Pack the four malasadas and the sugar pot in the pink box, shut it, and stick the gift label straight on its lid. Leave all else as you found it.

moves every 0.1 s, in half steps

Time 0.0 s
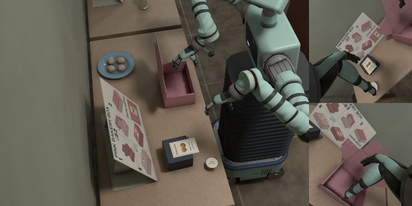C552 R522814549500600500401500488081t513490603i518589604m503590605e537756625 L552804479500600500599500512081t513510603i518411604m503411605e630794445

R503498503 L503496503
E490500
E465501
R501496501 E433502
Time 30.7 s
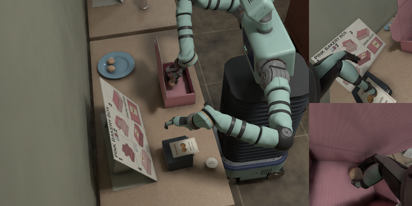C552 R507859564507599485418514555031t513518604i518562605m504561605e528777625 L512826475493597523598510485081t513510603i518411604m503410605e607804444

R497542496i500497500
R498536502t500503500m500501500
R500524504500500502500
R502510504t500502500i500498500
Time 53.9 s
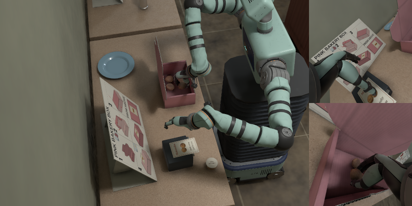C552 R519859558504600507412500547033t513514604i517561606m503560605e535773607 L512826475493597523598510485081t513510603i518411604m503410605e607804444

R506544499
R504538500
R504526500
R504510502
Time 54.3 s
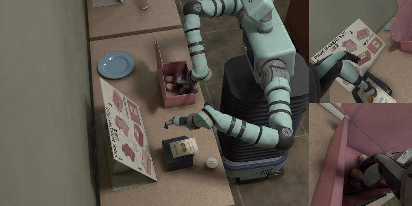C552 R519866557504600507412500547034t513514604i517561606m503560605e534779604 L512826475493597523598510485081t513510603i518411604m503410605e607804444

hold
R502498502
Rt500503500
Rt500501500i500499500 Lt500495501i500505501m500506500
Rt500499500i500501500 Lt500490501i500510501m500511500
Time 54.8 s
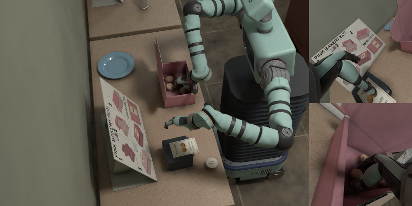C552 R519866557504600507412500547034t512514605i517561606m503560605e534780604 L512826475493597523598510485081t513509604i518412605m503412605e607804444

Rm500501500 Lt500490503i500507502m500505501
Rt500498500i500502500m500502500 Lt500498500i500501500m500501500
Rt500498500i500503500m500503500 Lt500498500i500501500m500500499
Rt500497500i500503500m500504500 Lt500487501i500509501m500506500
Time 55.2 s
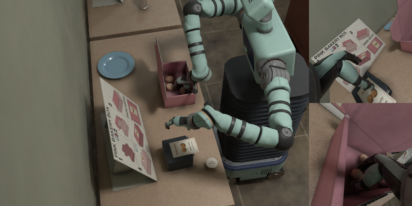C552 R519866557504600507412500547038t512512605i517563606m503562605e534780604 L512826475493597523598510485071t513502605i518419606m503418605e607804444

Rt500492500i500510500m500510500 Lt500501499i500499499m500502500
Rt500494500 Lt500498500i500500499m500502500
Rt500497500 Lt500487499i500508500m500506499
Ri500502499 Lt500501500i499500500m500501500
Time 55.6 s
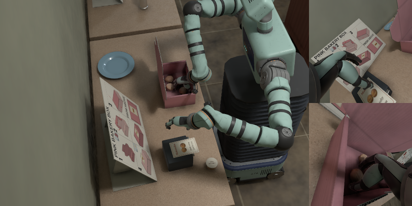C552 R519866557504600507412500547053t512506605i517572606m503571605e534780604 L512826475493597523598510485059t513495605i518423606m504423605e607804444

Lt500505499i500498499m500499500
Li500495499
R502480502 L504498500498500498500
R502448502 L504502498498502498500
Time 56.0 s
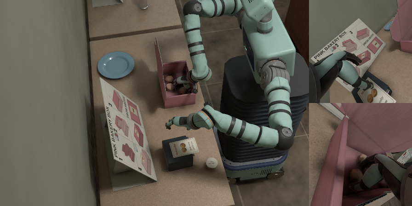C552 R519865557504600507412500547053t512506605i518573605m503572605e534779605 L512827475494597523598509485065t513499604i517422605m503422605e606804444

R499418506496502500500 L504506497498502498500t500501500
R495400509494506499500 L507510495498504496500
R490394515492508499500 L507512493498504496500
R488394519490510499500 L507512493497504496500
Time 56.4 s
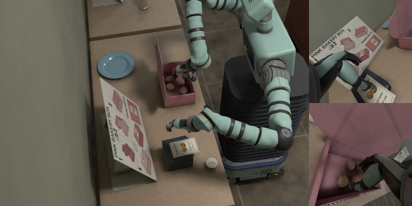C552 R518845559504600502413502550053t512506605i518573605m503572605e537765612 L512829473497598522598507483066t513500604i517421605m503422605e606805444

R487394523490510497500 L507510493497504496500
R485394526488510497500 L505510493498502496500
R484396530486510496500e515462560 L507512493498504496500
R484398536486510496500e515468562 L507512493497504496500
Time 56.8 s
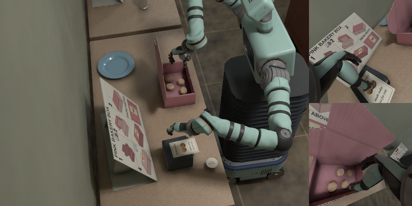C552 R514821564506599492418510556053t512506605i518573605m503572605e541754626 L513833471501598520598503479066t513500604i517421605m503422605e606806444

R481400540484510498500 L507512493497504496500
R481402544482508498500 L507512493496504498500
R485408544482506496500 L507510495496504498500
R487422541484506496500 L507508495
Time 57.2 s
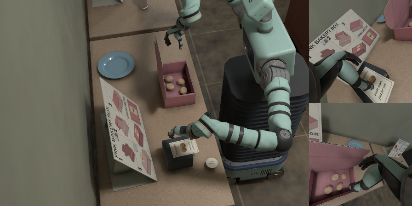C552 R510800572508597478422519559053t512506605i518573605m503572605e546748640 L515836469504598518597500476066t513500604i517421605m503422605e606807444

R490446531490504499500 L504506497498502498500
R496474514496502500500
hold
hold
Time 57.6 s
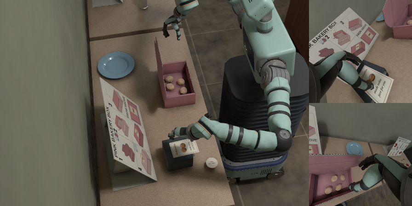C552 R508793576508596473423523559053t512506605i518573605m503572605e548746645 L515837468506598517597499476066t513500604i517421605m503422605e606808444

hold
R503498504
hold
L503494504
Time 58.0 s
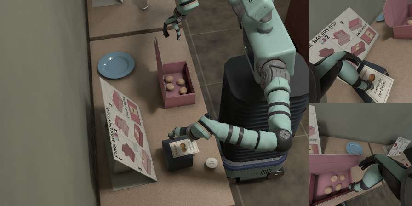C552 R509793576508596474423523560053t512506605i518573605m503572605e548746645 L515837468505598517597499476066t513500604i517421605m503422605e606808444

hold
R502498502
hold
hold
B496502500
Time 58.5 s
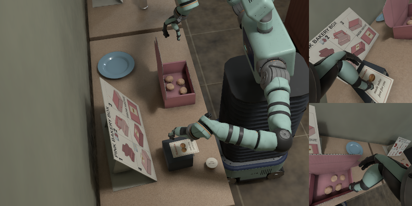C552 R508793576508596474423523560053t512506605i518573605m503572605e548746645 L515837468505598517597499476066t513500604i517421605m503422605e606808444

B485507498
B472513496
B462518495
B457521495
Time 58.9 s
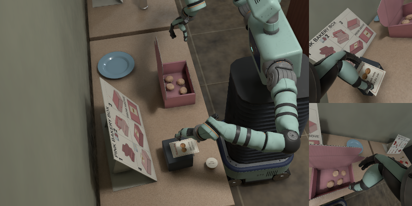C552 R519794574508596473424523560053t512506605i518573605m503572605e560746642 L525837466506598517597498475066t513500604i517421605m503422605e617807440

B459520495
B469515496
B484508498
hold
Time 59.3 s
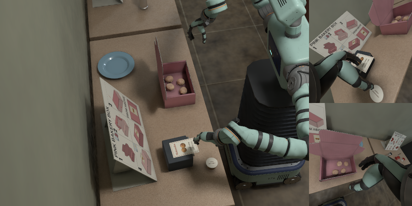C552 R537792569507596474424522561053t512506605i518573605m503572605e575747638 L540836461505598517596500473066t513500604i517421605m503422605e628808436

hold
hold
hold
hold
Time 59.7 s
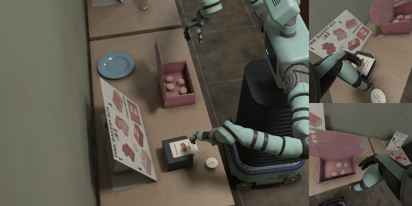C552 R533794570508596473424523561053t512506605i518573605m503572605e575746637 L537837462506598517596499473066t513500604i517421605m503422605e629807436

hold
hold
hold
hold
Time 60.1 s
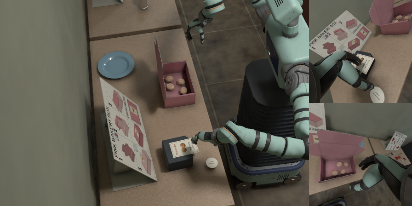C552 R534793569508596474424523561053t512506605i518573605m503572605e575747637 L538837462506598517596499473066t513500604i517421605m503422605e629808436

hold
R508488501 L506488501e502488500
R510472503500500502500e508476497 L508470501500500502500e502466502
R508458505e513460495 L506456503e502454502
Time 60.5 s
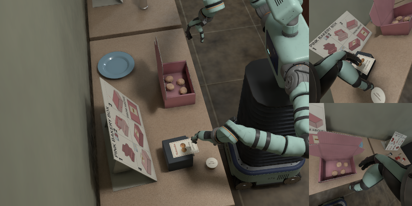C552 R534791569507596474424523561053t512506605i518573605m503572605e576744637 L538834461505598517596499473066t513500604i517421605m503422605e629803436

R504456504e511456493 L504454504e498456504
R500468502e505466490 L502466504e494468503
R496484502e501482492 L498484502e494480503
R494498501500500498500 L498498500500500498500
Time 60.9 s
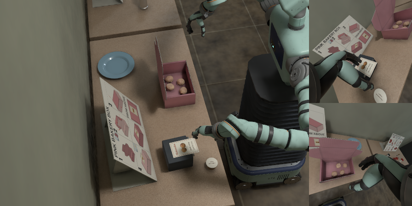C552 R535784570507596474424523561053t512506605i518573605m503572605e578736636 L539827462505598517596499473066t513500604i517421605m503422605e629795436

hold
hold
hold
hold
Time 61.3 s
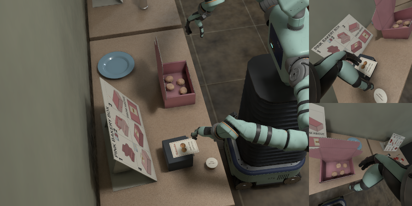C552 R534784569508596474424523561053t512506605i518573605m503572605e578736636 L538828462506598517596498473066t513500604i517421605m503422605e629795436

L515514491496502500500
L526538478494504495500
L535552471493504493500
L539560468493506493500
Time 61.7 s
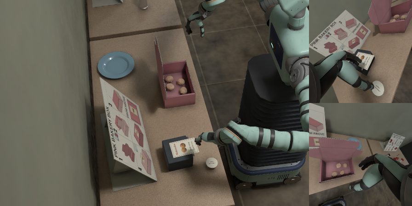C552 R534784569508596474424523561053t512506605i518573605m503572605e578736636 L543836457509599514596495471066t513500604i517421605m503422605e633795436

L539564470493506493500
L533564475490506495500
L513554491492506501500
L497542508493506505500
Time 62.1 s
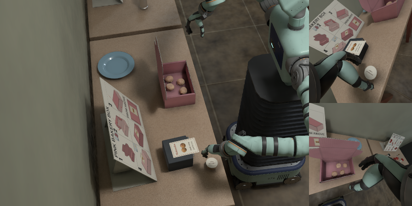C552 R534784569508596474424523561053t512506605i518573605m503572605e578736636 L549850452512599507594491467066t513500604i517421605m503422605e637799435

L495524510495504506500
hold
hold
L502494502500500500500
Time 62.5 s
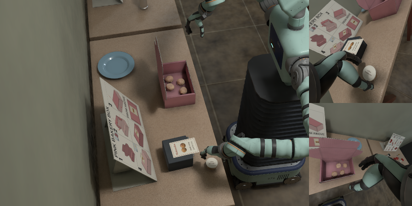C552 R534784569508596474424523561053t512506605i518573605m503572605e578736636 L548854452510599505594493466066t513500604i517421605m503422605e637801435

hold
L502500502
L500526502498502502500
L498550502
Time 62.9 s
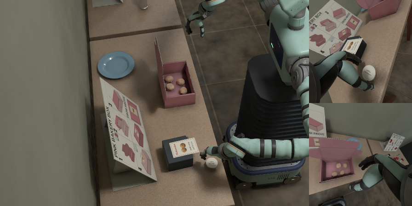C552 R534784570508596474424523561053t512506605i518573605m503572605e578736636 L547856452510599505593493465066t513500604i517421605m503422605e637803436

L498552504
L499544506
L502524504
hold
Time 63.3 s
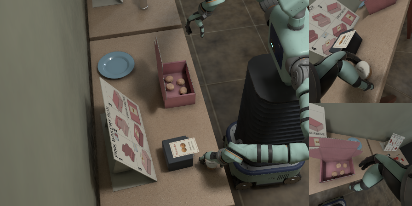C552 R534784569508596474424523561053t512506605i518573605m503572605e578736636 L547866453509599505593493465066t513500604i517421605m503422605e636810436

hold
L502496502498500500500
hold
hold
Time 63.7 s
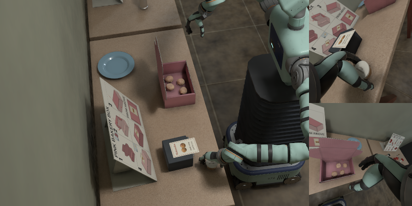C552 R534784569508596474424523561053t512506605i518573605m503572605e578736636 L547866453510599504593492465066t513500604i517421605m503422605e636810436

hold
hold
hold
L502496500
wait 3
Lt500494500i500506500m500506500
